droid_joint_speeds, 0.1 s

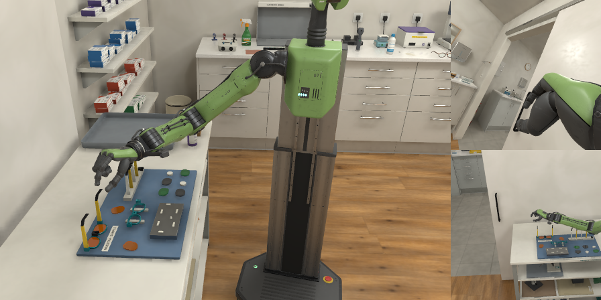R joints 17 48 84 -23 55, 654 -524 288, 75 -18 -63, 55 -36 75, 14, tips 15 26 124, 15 67 125, 6 44 75, -10 40 66. Torso joints 813. Base. Camera 1526 35 915, -86 -21 -46, -24 97 1

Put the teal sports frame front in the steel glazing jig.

[-0.81, 0.69, -0.14, 0.92, 0.59, 0.85, 0.000, 0.000, 0.000, 0.000, 0.000, 0.000, 0.000, 0.000, 0.000, 0.000, 0.000, 0.000, 0.000, 0.000, 0.000, 0.00]
